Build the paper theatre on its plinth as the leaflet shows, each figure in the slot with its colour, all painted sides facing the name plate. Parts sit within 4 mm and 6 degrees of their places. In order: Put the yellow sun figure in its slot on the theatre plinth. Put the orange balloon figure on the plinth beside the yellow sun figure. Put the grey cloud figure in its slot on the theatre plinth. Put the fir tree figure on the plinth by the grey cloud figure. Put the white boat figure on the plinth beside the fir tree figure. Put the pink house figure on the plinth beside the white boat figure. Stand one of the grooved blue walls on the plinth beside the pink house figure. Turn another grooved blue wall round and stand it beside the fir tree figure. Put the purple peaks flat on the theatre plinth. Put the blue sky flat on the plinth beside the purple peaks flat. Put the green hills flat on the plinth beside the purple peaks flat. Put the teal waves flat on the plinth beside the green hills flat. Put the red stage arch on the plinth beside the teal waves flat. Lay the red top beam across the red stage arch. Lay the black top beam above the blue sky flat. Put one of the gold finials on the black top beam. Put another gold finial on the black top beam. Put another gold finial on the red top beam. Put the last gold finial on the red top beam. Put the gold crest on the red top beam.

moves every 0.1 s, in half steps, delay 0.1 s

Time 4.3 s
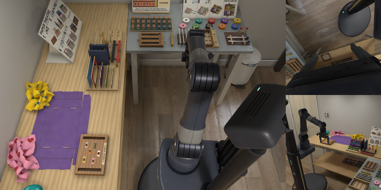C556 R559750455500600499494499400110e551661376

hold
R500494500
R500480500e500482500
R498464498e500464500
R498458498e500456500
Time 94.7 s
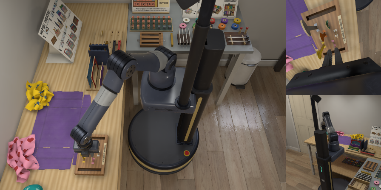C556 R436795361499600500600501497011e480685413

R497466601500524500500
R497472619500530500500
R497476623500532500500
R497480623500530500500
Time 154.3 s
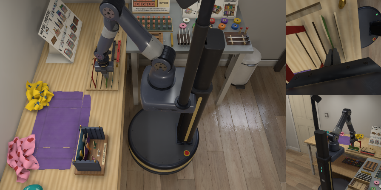C556 R443812495501600500600499500003e467674487

R500446482
R497438452
R495436420
R495438396
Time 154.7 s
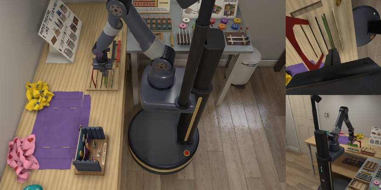C556 R443800487501600501600499500003e476666481

R494444388498502500500
R492450386
R492454384498500502500
R491458382
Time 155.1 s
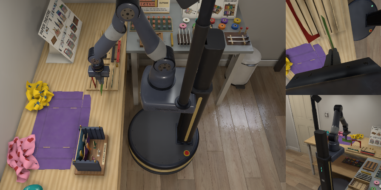C556 R441788463501600501600499499003e485659467

R491460380
R491462378
R491464378
R491466378
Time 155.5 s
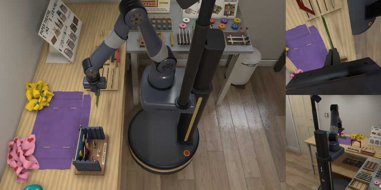C556 R439780437500600502600500499003e491657456

R491470380
R491472378498502500500
R491472378
R491476378
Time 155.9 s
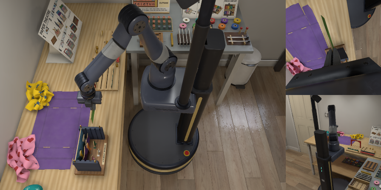C556 R437773410500600502600500498003e491659446

R491480376
R491486376498500502500
R491492380
R493504394
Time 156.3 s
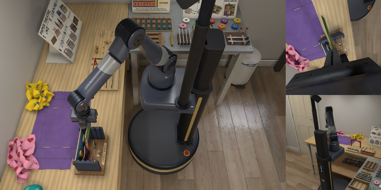C556 R434769382499600502600501498003e489665433

R495516414
R496524448
R498528480
R500522496
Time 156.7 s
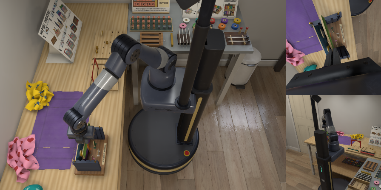C556 R433773366499600501600501498003e485674421

R502512502
R502506502
hold
R500498502
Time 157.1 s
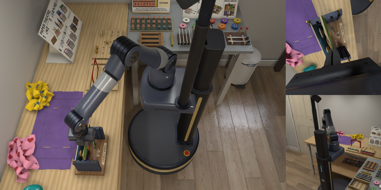C556 R433776366499600501600501498003e484675420

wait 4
R502498504
hold
hold
R500498502
hold
hold
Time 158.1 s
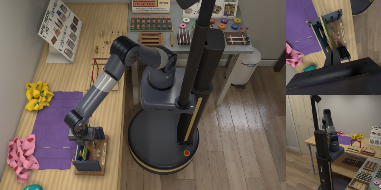C556 R433776366499600501600501498003e484675420

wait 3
R502500502
R502504500
R502508500
R500508502
R500508502
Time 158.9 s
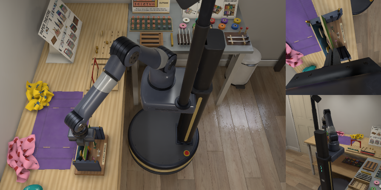C556 R433777366499600501600501498003e484676420

R500508502
R502510502
R502510502
R502506502
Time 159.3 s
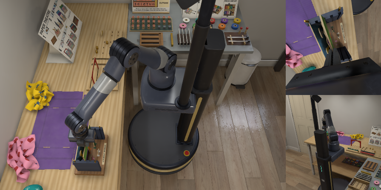C556 R433779366499600501600501498003e483677419

hold
hold
R500516502
R500534502
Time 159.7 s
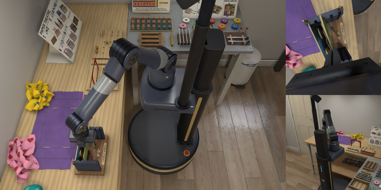C556 R433780366499600501600501498003e483677419

R500550502
R500560502
R500566502
R500564502
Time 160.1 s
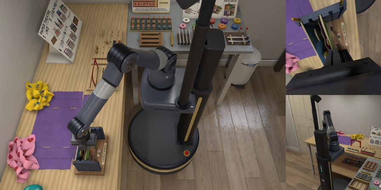C556 R433791366499600501600501498003e480682416

R500552502
R500538502
R500526502
R500514502
